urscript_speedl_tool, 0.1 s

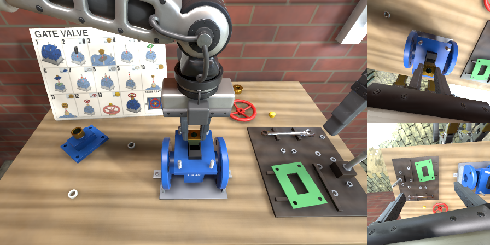R 285 202 182, 0 100 0, -98 0 -18, 110. L 21 288 224, 0 100 0, 100 0 0, 25. Base. Head 0 49. Camera 476, 0 75 66, 100 0 0

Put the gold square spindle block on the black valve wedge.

speedl(in_tool([0.000, 0.000, 0.000, 0.00, 0.00, 0.00]), a=5) # right
rq_move(0) # right
speedl(in_tool([0.004, 0.003, 0.006, 0.00, 0.00, 0.00]), a=5) # left
rq_move(216) # left
set_base([0.000, 0.000, 0.00])
set_head([0.00, 0.00])
